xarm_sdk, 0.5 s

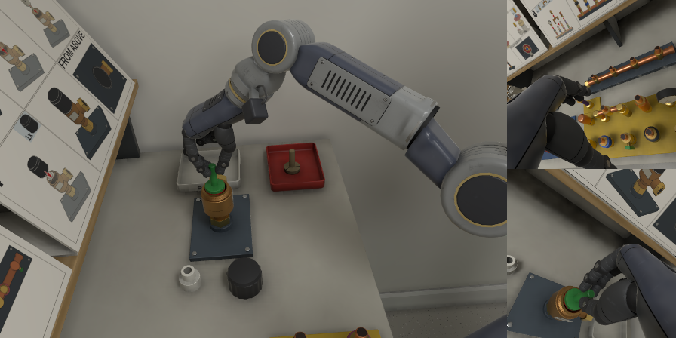R 485 -524 149, 2 -2 -100, 89 -46 3, 4, tips 15 35 124, 24 54 125, 6 55 125, -10 42 59, -21 40 54. L 425 -52 263, 0 0 -100, -100 0 0, 96, tips 15 12 123, 21 -106 124, 4 -106 125, -13 -107 122, -28 -104 102. Base. Camera 582 4 591, -23 -73 -65, -94 35 -6
right.set_servo_cartesian([485.4, -523.7, 148.8, 178.4, 0.5, 62.8])
right.set_gripper_position(38)
right.move_thumb(15.1, 35.1, 124.4)
right.move_index(23.5, 53.9, 125.1)
right.move_middle(6.1, 54.8, 125.1)
right.move_ring(-10.2, 42.1, 58.9)
right.move_little(-21.3, 40.4, 53.7)
left.set_servo_cartesian([424.9, -51.8, 263.2, 179.9, 0.1, -90.0])
left.set_gripper_position(850)
left.move_thumb(15.0, 12.0, 123.1)
left.move_index(21.1, -105.7, 124.2)
left.move_middle(4.0, -106.2, 125.3)
left.move_ring(-12.5, -106.9, 121.5)
left.move_little(-28.2, -104.4, 102.2)
base.move(0.0, 0.0, 0.0)

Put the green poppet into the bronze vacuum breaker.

right.set_servo_cartesian([485.2, -523.0, 125.1, 178.5, 0.5, 62.8])
right.set_gripper_position(0)
right.move_thumb(15.0, 41.7, 122.4)
right.move_index(23.4, 51.7, 124.3)
right.move_middle(5.8, 51.4, 123.2)
right.move_ring(-10.7, 42.2, 58.2)
right.move_little(-21.4, 41.2, 53.5)
left.set_servo_cartesian([425.3, -52.0, 263.0, 179.9, 0.1, -90.0])
base.move(0.1, 0.0, 0.0)
